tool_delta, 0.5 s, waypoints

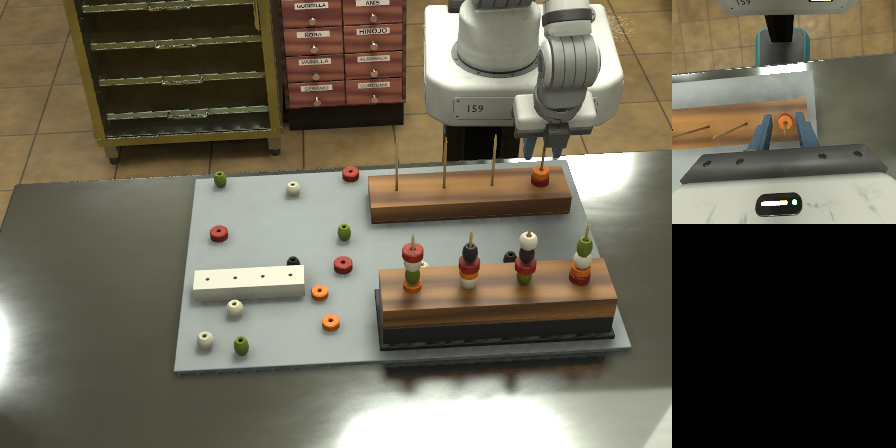R 281 927 1232, -1 93 37, 100 0 3, 33. Camera 1930, -3 65 76, 100 4 0

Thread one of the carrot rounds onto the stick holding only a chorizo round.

R501500499501501500476
